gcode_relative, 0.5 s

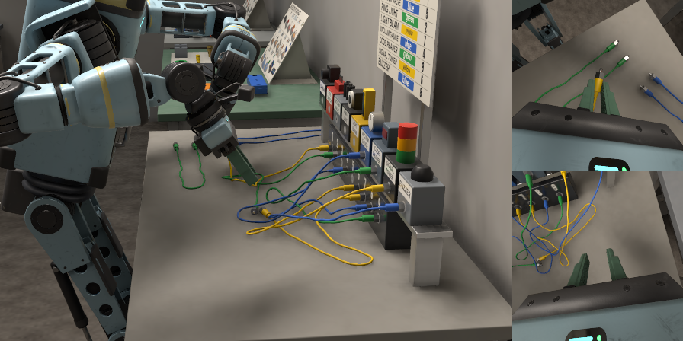R 344 -519 192, 56 0 -83, 1 -100 1, 33. L 268 121 100, -39 38 -84, 70 71 -1, 13. Base. Camera 247 -1784 649, 8 94 -33, 100 -9 0

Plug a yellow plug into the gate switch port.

T2 G91 G1 X39.5 Y3.7 Z37.2 A0.0 B-0.1 C41.0 S0.0
